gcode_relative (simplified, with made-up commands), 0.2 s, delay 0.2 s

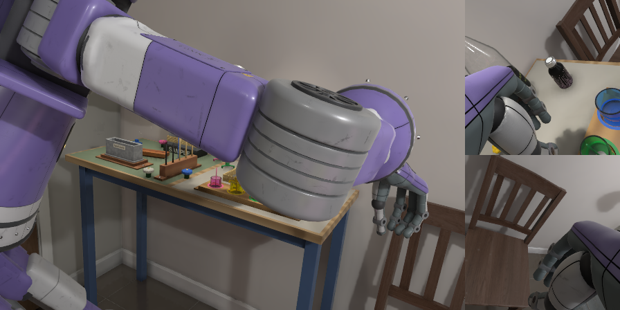R 580 -224 136, 0 0 -100, 99 10 0, 16, tips 15 32 124, 21 62 125, 4 62 125, -13 63 122. L 538 232 144, 0 0 -100, -100 -4 0, 26, tips 15 -25 125, 21 -66 126, 4 -66 126, -13 -67 122. Base. Camera 101 -684 418, 34 90 -27, 94 -33 7

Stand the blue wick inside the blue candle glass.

T1 G91 G1 X0.0 Y0.0 Z0.0 A0.0 B0.0 C0.0 S15.7
T2 G91 G1 X-16.0 Y39.4 Z18.0 A-0.2 B0.2 C8.2 S16.1
T2 M100 (thumb) 0.1 -2.3 0.0
T2 M100 (index) 0.0 0.3 0.0
